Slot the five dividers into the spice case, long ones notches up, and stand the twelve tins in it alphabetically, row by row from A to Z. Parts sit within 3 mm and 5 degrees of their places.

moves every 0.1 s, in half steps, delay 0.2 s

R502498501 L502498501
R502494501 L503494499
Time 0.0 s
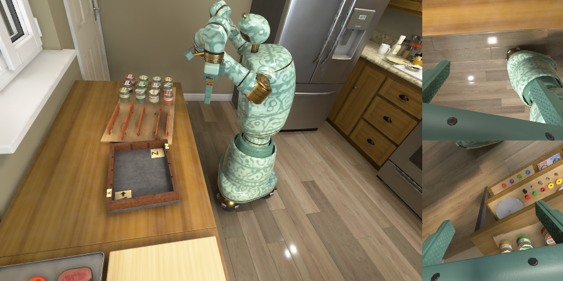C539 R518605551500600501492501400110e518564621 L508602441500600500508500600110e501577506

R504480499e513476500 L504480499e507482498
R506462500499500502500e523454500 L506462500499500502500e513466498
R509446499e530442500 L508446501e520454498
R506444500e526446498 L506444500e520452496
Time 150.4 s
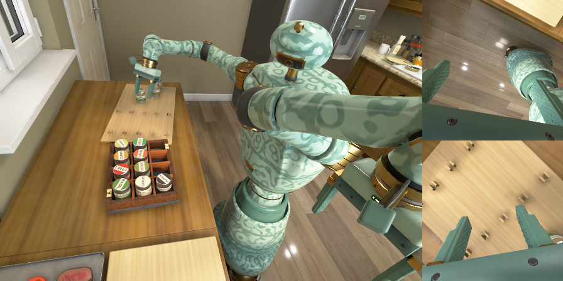C539 R435633487482593467412500548061e506593542 L560582293500600500460500592110e530558350

R465510604
R466518594502498501500
R476526564
R488528534
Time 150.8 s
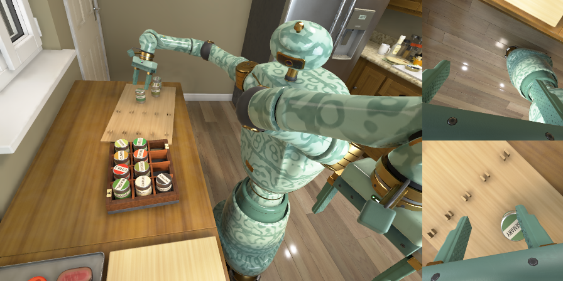C539 R427635509482593467412500547061e507594543 L560582293500600500460500592110e530558350

R496520511
hold
hold
hold
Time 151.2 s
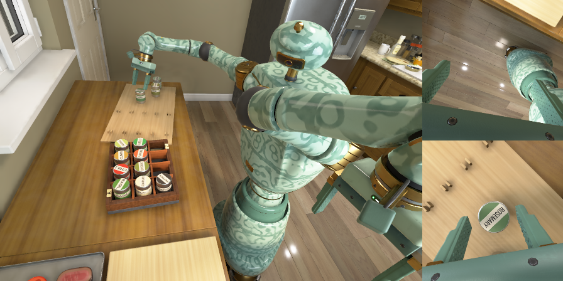C539 R425640513482593467412500547061e506594542 L560582293500600500460500592110e530558350

hold
R503512499
R503528499
R502536501
R502536501
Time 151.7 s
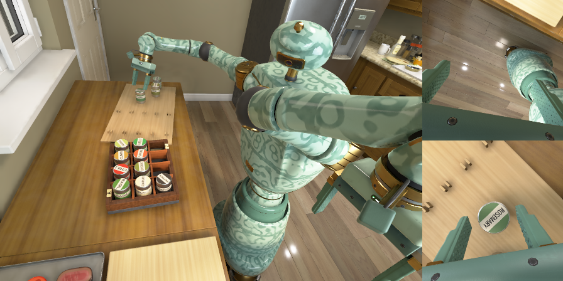C539 R425641513482593467412500547061e507595543 L560582293500600500460500592110e530558350

R502526501
R502514501500500500460
R500504500500500500460
R500500500500500500460
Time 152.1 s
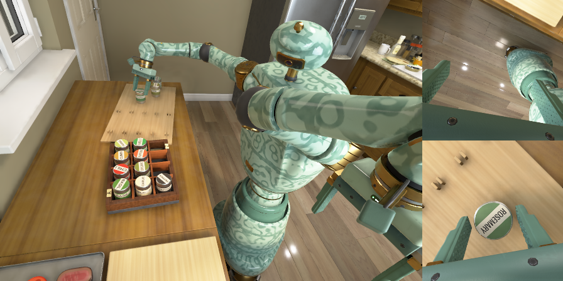C539 R425648513482593467412500547061e507595543 L560582293500600500460500592110e530558350

R502500501500500500490
R502500501500500500490
R502500501500500500490
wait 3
R500476500
R501450496
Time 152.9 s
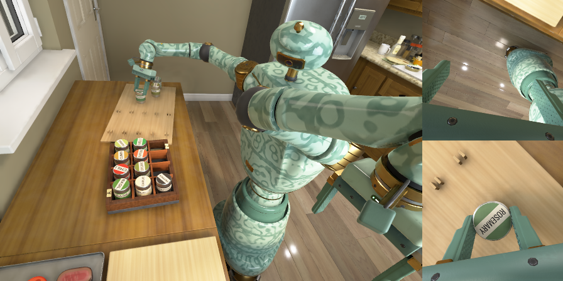C539 R425648513482593467412500547046e507595543 L560582293500600500460500592110e530558350

R505420485
R513406468
R522416440
R531440414
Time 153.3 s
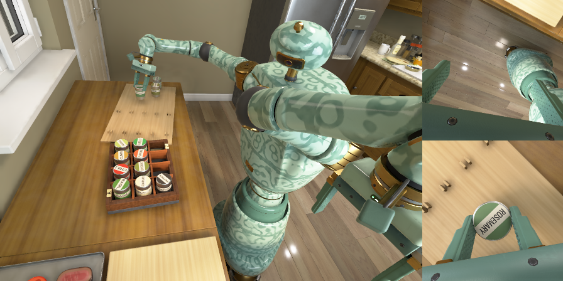C539 R426637511482593467412500547046e507593543 L560582293500600500460500592110e530558350

R537464398
R539478393
R539490391e482496490
R540496389
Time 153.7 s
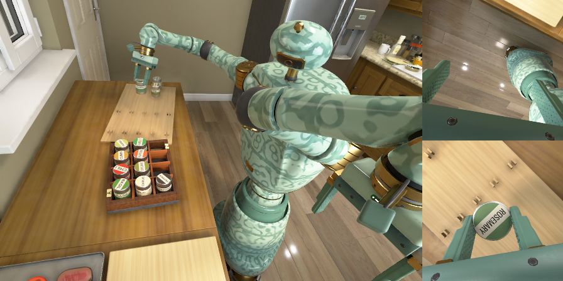C539 R433626494482593468412499548046e505593542 L560582293500600500460500592110e530558350

R542498390
R542500388
R542498390498498499500
R541498391
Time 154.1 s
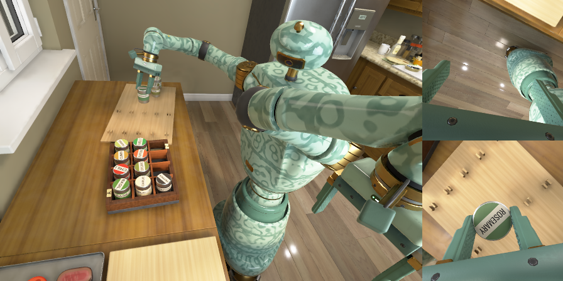C539 R441625471482593468412499548046e500593537 L560582293500600500460500592110e530558350

R541498391
R541498391
R542498390
R541498391
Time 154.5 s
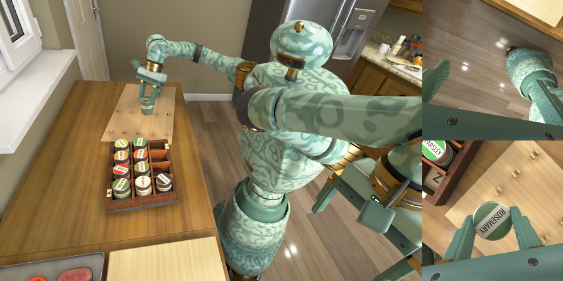C539 R450625449482593468412500547046e489595527 L560582293500600500460500592110e530558350

R539498393
R540500393
R541500391
R541498391498498499500
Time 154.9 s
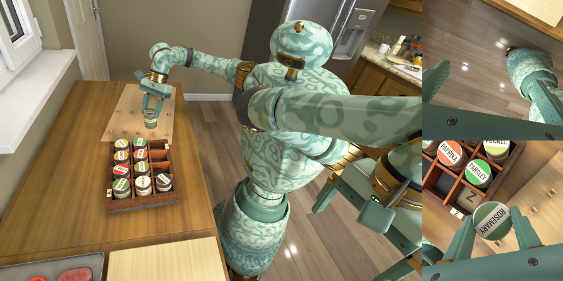C539 R458625426482593468412500547046e479595510 L560582293500600500460500592110e530558350

R541498391
R540498393
R540498395
R537500403
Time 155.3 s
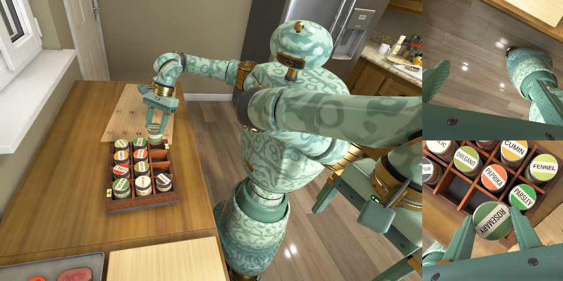C539 R466625403483593468411500546046e472595488 L560582293500600500460500592110e530558350

R528506429
R517512457
R506508483
hold
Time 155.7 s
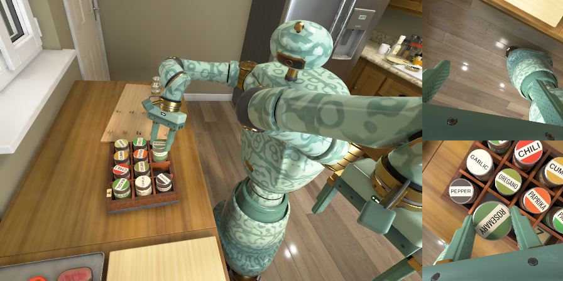C539 R473626386483593467411500546046e472594472 L560582293500600500460500592110e530558350

hold
R502500501
R502504501
R502524501
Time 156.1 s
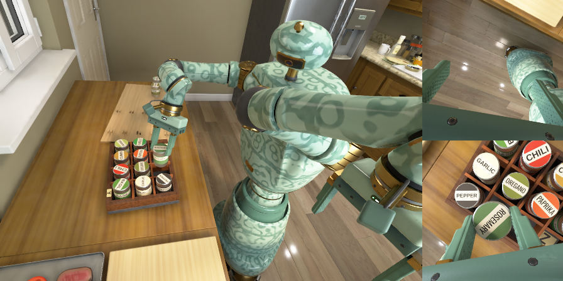C539 R474627385483593467411500546046e472595472 L560582293500600500460500592110e530558350

R501548503
R501566503
R502570501
R502558501
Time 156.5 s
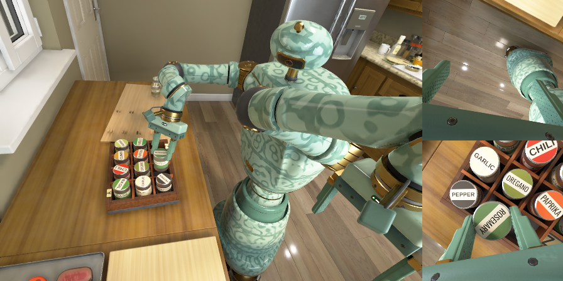C539 R474636385483593467411500546046e472600473 L560582293500600500460500592110e530558350

R502540501
R501520503
R501510503
R500504500
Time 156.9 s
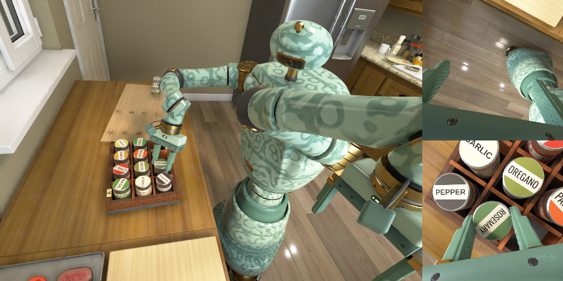C539 R474645385483593467411500546046e473606474 L560582293500600500460500592110e530558350

R500504500500500500512
hold
hold
hold
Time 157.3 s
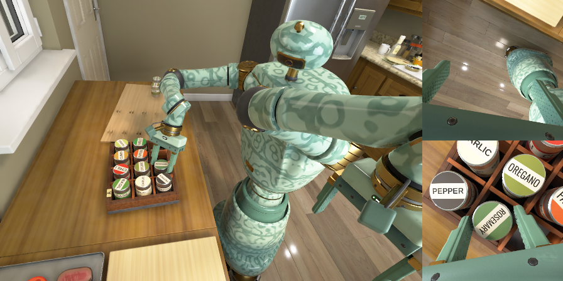C539 R474646385483593467411500546058e473606474 L560582293500600500460500592110e530558350

hold
hold
hold
R502474501
R499450508
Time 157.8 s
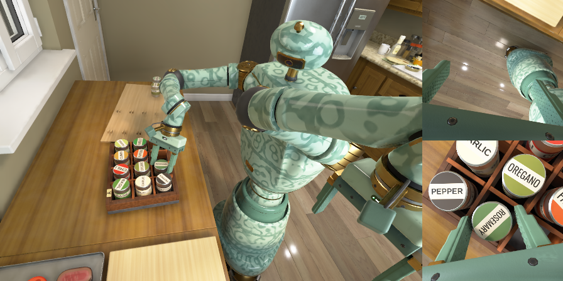C539 R474646385483593467411500546058e473606474 L560582293500600500460500592110e530558350

R494444542
R485456582500502500500
R479474607500504500500
R478490615500504500500
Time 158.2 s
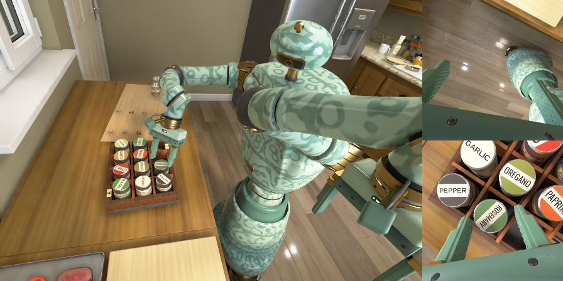C539 R473638390483593467411500546058e472601482 L560582293500600501460500592110e530558350

R479498618500504500500
R479500618503504499500
R477500617503504499500
R477500619500504500500
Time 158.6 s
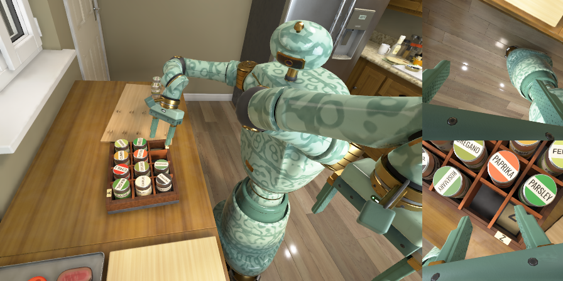C539 R468635414481592467413500549058e477600505 L560582293500600501460500592110e530558350

R478500619500504500500
R478500619502504501503
R477500617503504499500
R477500617501504498500
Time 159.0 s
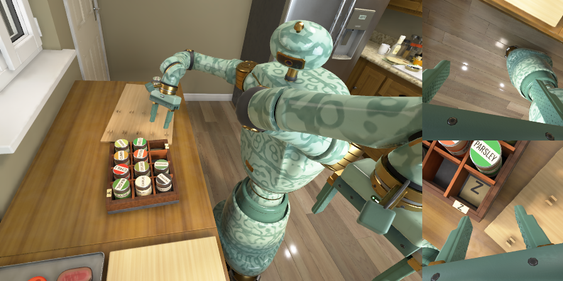C539 R463635438480592467414500551061e490598528 L560582293500600501460500592110e530558350

R477500617500504500500
R479498618502506501500
R479498618
R478500615502504501500
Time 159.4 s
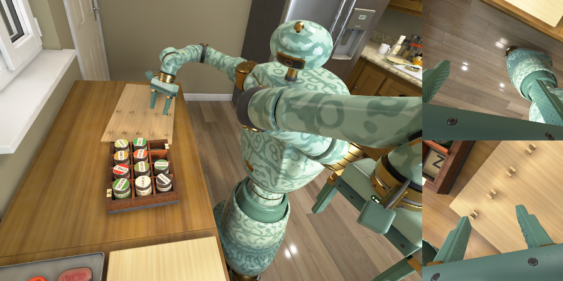C539 R458635462480592468416500554061e507594543 L560582293500600501460500592110e530558350

R477500617500504500500
R479500618500504500500
R479500618500504500500
R477500617502504501500e540494514
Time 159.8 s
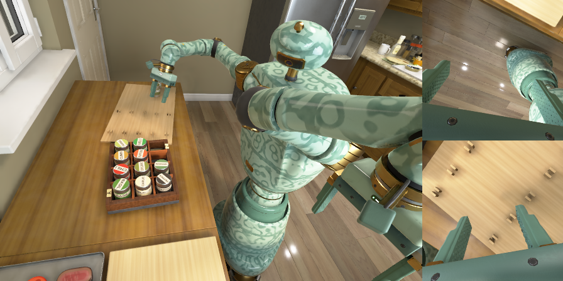C539 R453635486479593469417500556061e522588550 L560582293500600501460500592110e530558350

R477498617502506501500
R478498615
R480500616503504499500
R479500618503504499500
